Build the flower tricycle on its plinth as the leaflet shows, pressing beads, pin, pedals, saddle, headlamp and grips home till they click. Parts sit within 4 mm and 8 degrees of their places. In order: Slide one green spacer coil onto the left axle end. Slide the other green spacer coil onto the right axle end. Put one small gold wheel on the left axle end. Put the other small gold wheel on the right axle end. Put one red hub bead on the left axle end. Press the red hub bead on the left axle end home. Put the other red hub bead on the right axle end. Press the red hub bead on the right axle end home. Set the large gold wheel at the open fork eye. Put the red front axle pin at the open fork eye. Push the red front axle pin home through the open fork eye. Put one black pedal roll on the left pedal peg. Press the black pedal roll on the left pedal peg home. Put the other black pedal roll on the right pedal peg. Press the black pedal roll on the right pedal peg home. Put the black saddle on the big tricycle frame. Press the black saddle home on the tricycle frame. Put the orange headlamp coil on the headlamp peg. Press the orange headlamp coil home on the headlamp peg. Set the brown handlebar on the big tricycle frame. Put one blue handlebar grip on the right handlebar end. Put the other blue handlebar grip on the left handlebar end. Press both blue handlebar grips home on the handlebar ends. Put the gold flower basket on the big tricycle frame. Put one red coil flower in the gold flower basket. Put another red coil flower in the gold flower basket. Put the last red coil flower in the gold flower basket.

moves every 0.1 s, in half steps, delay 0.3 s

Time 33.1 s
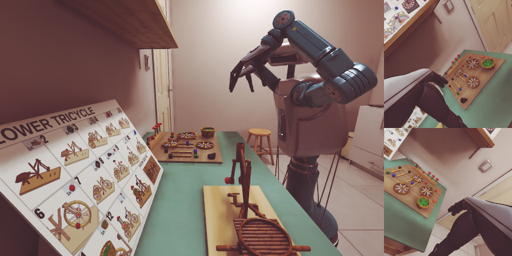C515 R573516513500600500403500523096t515488623i521606624m504606625e603470580 L556505429500600500597500477096t515512623i521394624m504394625e614506382

hold
B501503504
B502510513
B504520526
B505531540
B506540551
B507546560
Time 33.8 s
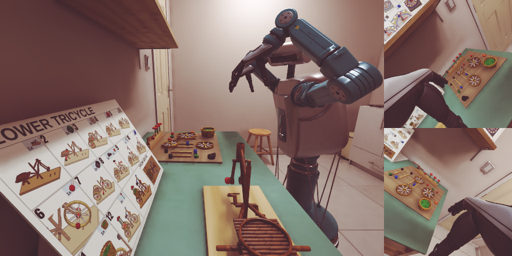C515 R571516508500600500402500520096t515488623i521606624m504606625e601470577 L557505424500600500598500480096t515512623i521394624m504394625e615506380

B508551566
B508555571
B507557574
B507557573
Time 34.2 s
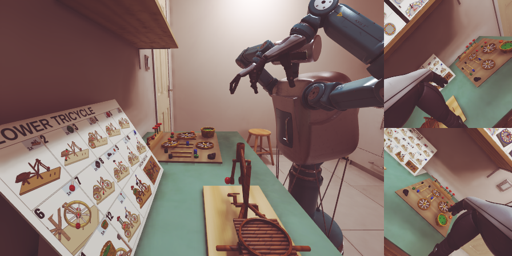C515 R566516473500600500400500504096t515488623i521606624m504606625e586470550 L566505388500600500600500496096t515512623i521394624m504394625e629506357

B507554570
B507550565
B507544558
B506537548
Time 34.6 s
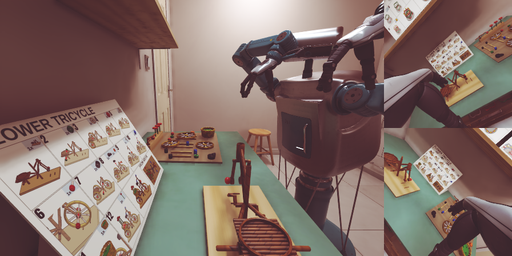C515 R569516425500600500402500481096t515488623i521606624m504606625e570470505 L587505342500600500598500518096t515512623i521394624m504394625e656506326

B505528536
B503518524
B502508511
B505503508
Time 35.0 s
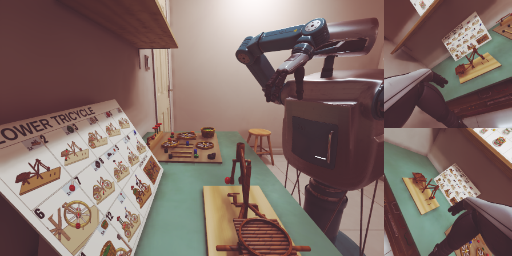C515 R577516391500600500406500465096t515488623i521606624m504606625e565470467 L610505312500600500594500535096t515512623i521394624m504394625e681506307

B513505519
B525511536
B535517550
B542521560
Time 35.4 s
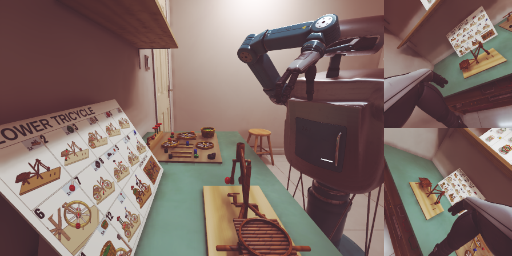C515 R579515384500600500408500461096t515488623i521606624m504606625e565470457 L615505306500600500592500539096t515512623i521394624m504394625e689506302

B545524567
B546525569
B544523566
B540520559
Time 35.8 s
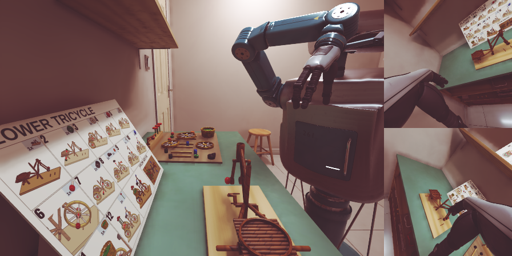C515 R577516357500600500415500447096t515488623i521606624m504606625e553470431 L625505286500600500585500553096t515512623i521394624m504394625e697506295

B533516548
B523511534
B512506518
hold
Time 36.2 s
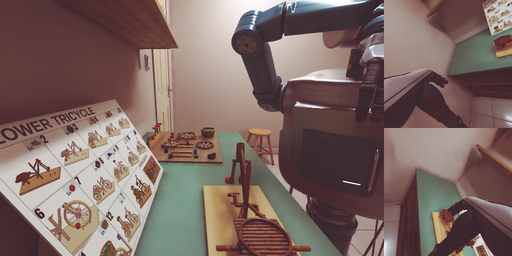C515 R582516324500600500427500432096t515488623i521606624m504606625e544470391 L643505264500600500573500568096t515512623i521394624m504394625e712506287

hold
hold
hold
hold
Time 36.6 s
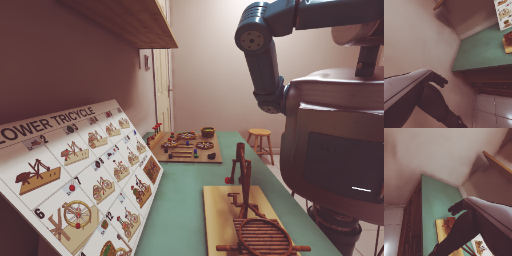C515 R584516317500600500430500428096t515488623i521606624m504606625e542470377 L648505259500600500570500572096t515512623i521394624m504394625e717506285

hold
hold
R498506499e491522485 L498506499
R499518497e479564460 L497518497e500514500
R497530497e477594445 L497530497e498526499
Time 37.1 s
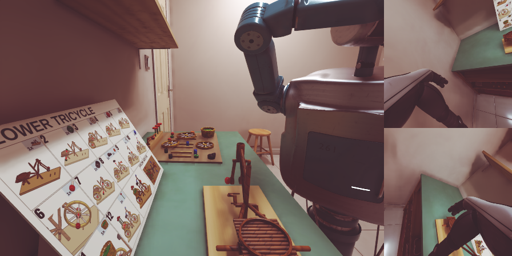C515 R584516317500600500430500428096t515488623i521606624m504606625e542470378 L648505260500600500570500572096t515512623i521394624m504394625e717506285

R498530499e483594446 L501528498e498530499
R501514503e495570458 L503514503e500518500
R505500504e501534478 Le503502503
L503498503
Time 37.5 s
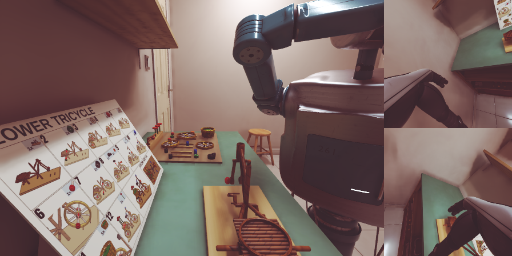C515 R584519316500600500430500428096t515488623i521606624m504606625e539481371 L647509259500600500570500572096t515512623i521394624m504394625e717509285

hold
hold
hold
hold
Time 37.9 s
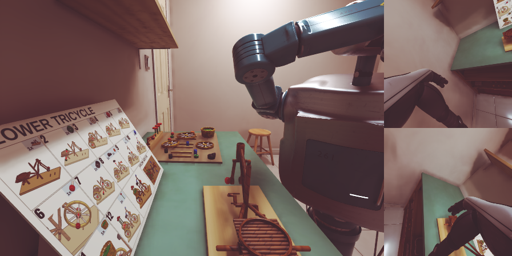C515 R584521317500600500430500428096t515488623i521606624m504606625e538491365 L648510260500600500570500572096t515512623i521394624m504394625e717511285

Li499500500m500513500
Li496500500m500539491
Li495500500m501557468
Li495500500m502547454
Lm502524459
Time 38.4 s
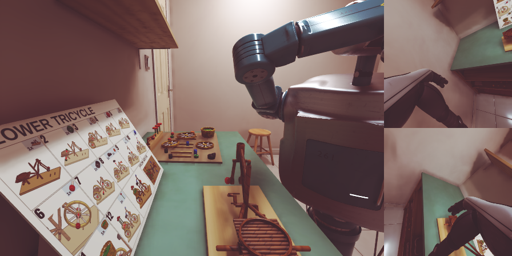C515 R584521317500600500430500428096t515488623i521606624m504606625e538490365 L648510260500600500570500572096t515512623i521394624m504396625e717511285

Lm501506478
hold
hold
hold
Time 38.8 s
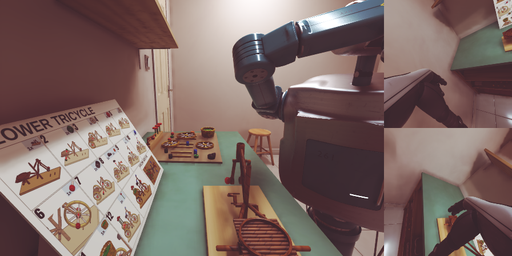C515 R584521317500600500430500428096t515488623i521606624m504606625e538490365 L648510260500600500570500572072t515512623i515395624m506456582e717511285

Rm500499500
Ri498500500m500485500
Ri496500500m500453485
Ri495500500m501445465
Rm502457453
Ri498500500m502481463
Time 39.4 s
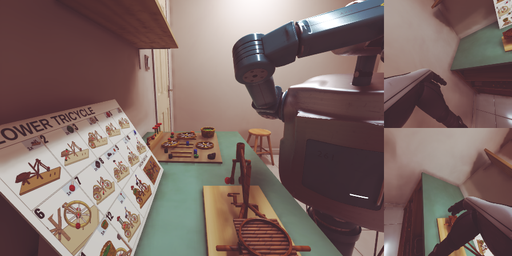C515 R584521317500600500430500428096t515488623i521606624m504603625e538490365 L648510260500600500570500572072t515512623i515395624m506456575e717511285

hold
hold
hold
hold
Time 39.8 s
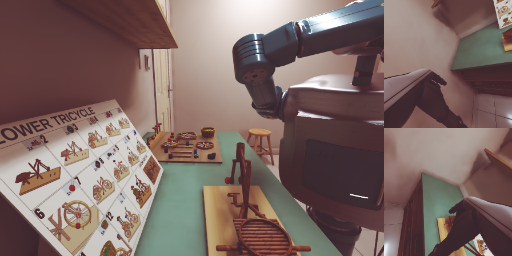C515 R584521317500600500430500428072t515488623i516604624m506545580e538490365 L648510260500600500570500572072t515512623i515395624m506456575e717511285

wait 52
R496498505499498497500t500501500i500499500 L499506493501502503500t500499501i500506502
R490496513499494493500t500507501i499493501e478496519 L498514486505506504500t500495501i500510501
R482494525499490484500t500512501i500489501e458492540 L495526472509514509500i500509501
R474492537499486478500t500515501i500486501e436498559 L492536459514520513500t500494501i500505500
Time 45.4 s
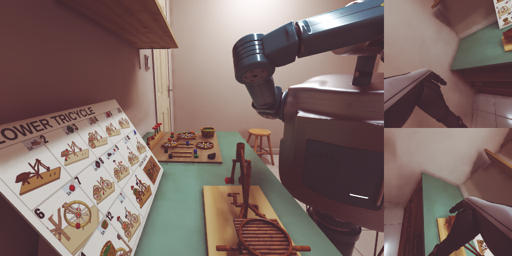C515 R584521317500600500430500428072t515488623i516605624m506543574e538490365 L648510260500600500570500572072t515512623i515395624m506456575e717511285

R461492546497482472500t500513500i500486500e420508578 L486546449517524516500t500494501i500505500
R451494555497480468500t500513500i500487500e411518598 L477550445516526518500i500506500
R439498560494482464500t500514500i500487500e411540609 L464550448516528518500t500498500
R431502561492486464500t500514500i500487500e413570610 L453546454514530517500i500505500e482516487
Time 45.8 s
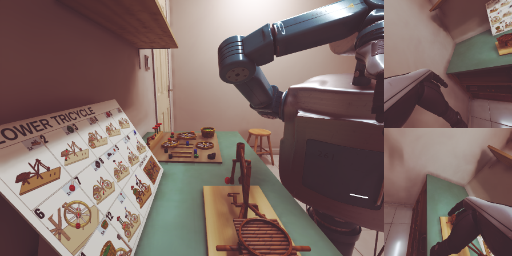C515 R580520323512599499437507423051t515501624i516592625m506543574e530490373 L646516253492599509577501563061t515507624i515405625m506456575e713522280

R420510560492490465500t500507500i500493500 L439540461514530517500t500500499i500506500e466514478
R414516562492492470500t500508499i500491499m500500499 L426536470512530517500t500497499i500506500
R411522565491496472500t500499500i500498500m500501500 L409530483509530515500t500495500i500506500
R408528568490500473500t500502500i500498500 L397526495505530513500t500495500i500505500
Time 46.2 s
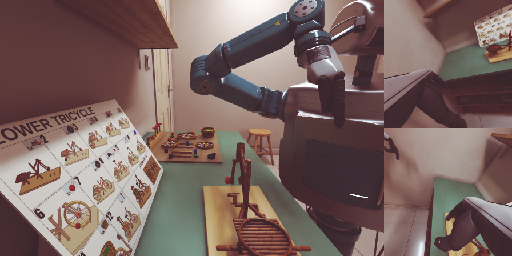C515 R568519335537593496450517415027t515517624i515575625m506543574e511498395 L637527243483596523589505546054t515503625i515412625m506456575e708531275

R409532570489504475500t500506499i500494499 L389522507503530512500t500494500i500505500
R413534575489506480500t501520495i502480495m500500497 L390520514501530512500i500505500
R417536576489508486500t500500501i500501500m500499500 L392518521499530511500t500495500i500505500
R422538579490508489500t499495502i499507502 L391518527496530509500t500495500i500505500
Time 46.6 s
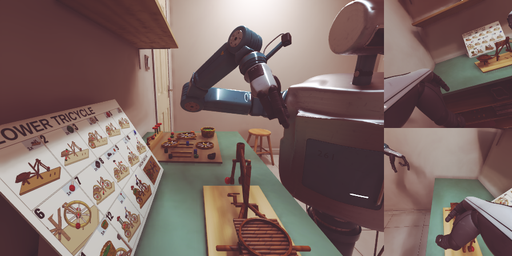C515 R550524349555583490456520413023t515520624i516572625m506544574e502517424 L617532241479592534596513525045t515498624i515419625m506456575e691538267

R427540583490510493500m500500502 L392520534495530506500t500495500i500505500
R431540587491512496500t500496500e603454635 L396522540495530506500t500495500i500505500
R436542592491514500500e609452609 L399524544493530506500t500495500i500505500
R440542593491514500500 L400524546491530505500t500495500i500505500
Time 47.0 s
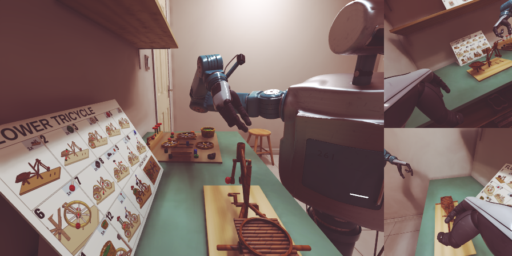C515 R532532367563575479452516414019t515523625i515570625m506543574e516523465 L591537247482591538598520500035t515491624i515426625m506457575e665542263

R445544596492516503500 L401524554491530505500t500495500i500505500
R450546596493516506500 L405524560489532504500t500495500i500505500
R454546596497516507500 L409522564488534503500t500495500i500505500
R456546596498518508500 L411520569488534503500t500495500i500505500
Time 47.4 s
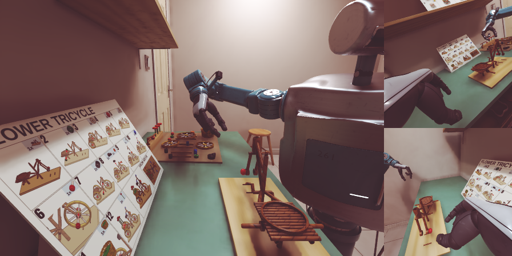C515 R519541386560573467443511419020t515522624i515571626m506544574e538514485 L570542257487592536595522477027t515486624i515431625m506457575e647543265

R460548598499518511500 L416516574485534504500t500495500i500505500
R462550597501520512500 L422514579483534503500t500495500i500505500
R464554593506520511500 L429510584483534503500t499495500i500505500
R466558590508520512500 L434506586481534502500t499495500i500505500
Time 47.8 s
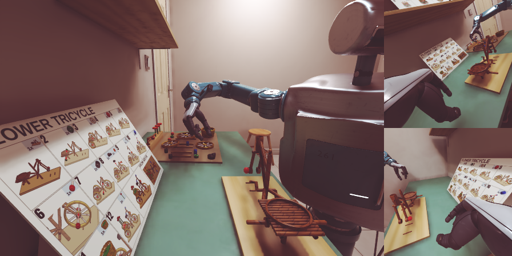C515 R510550404553574458433506426020t515522624i515571626m506544574e551513491 L554546269493595531587521455019t516481624i516437626m506457575e633541269

R471556577508518512500 L441500590479532502500t499495500
R479554561507516510500 L449496593479532502500t500495500
R487542538504510506500 L458494593479532502500t500495500e449466545
R494530519 L465496587479530502500t500494500e458460538
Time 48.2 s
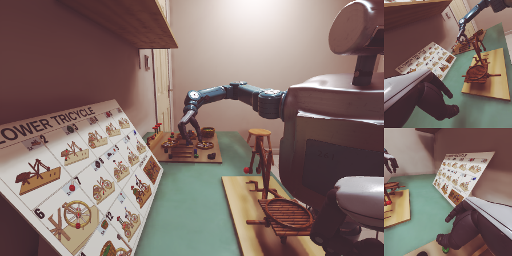C515 R502563425538580454422501437020t515522624i515571626m506544574e565516495 L538548289499598518570514430010t515474624i516443626m506457575e614535280

R498516505502502501500 L471506573484524501500t500495500e471468529
L480518554488518501500t500495500e481482522
L488522532493510501500t500495500e491496511
L495520515497504501500t501496499i501504499m500500499e500502500
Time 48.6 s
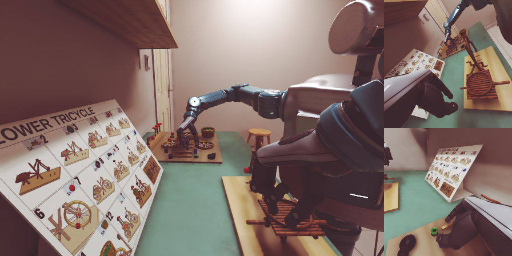C515 R500570430534582453419500441020t515522624i515571626m506544574e567518495 L531548305500600505554504416004t515469624i516444626m506457575e606529287

L500514504500502500500t500498500i500500499
Lt500499500i500499500
L500500500500500500500
Lm500500501
